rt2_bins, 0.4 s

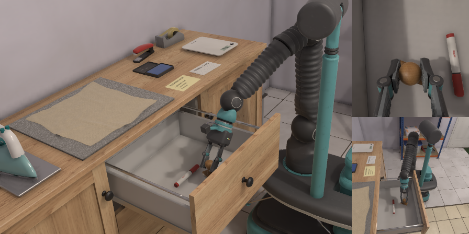R 201 497 86, 5 59 -81, 100 -8 0, 29. Camera -501 1481 974, 56 -66 -49, -79 -61 -8

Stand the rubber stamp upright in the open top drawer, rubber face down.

0 128 128 114 128 128 128 255
